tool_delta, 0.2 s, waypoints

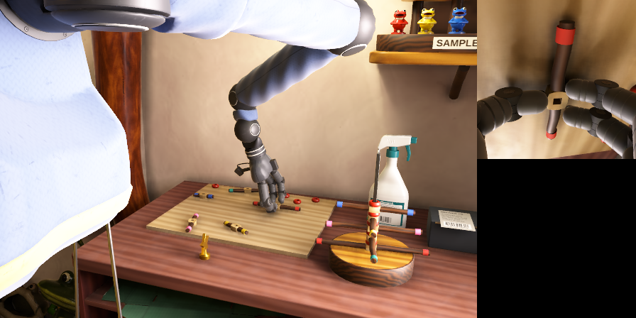R 115 503 1281, 35 93 9, 31 -20 93, 16, tips 0 -20 159, 15 18 160, -15 18 160. Base. Camera 524, 0 27 96, 100 0 0

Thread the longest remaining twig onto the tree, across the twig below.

R500500500500500500499t500500499i500499499m500499499 B500500500
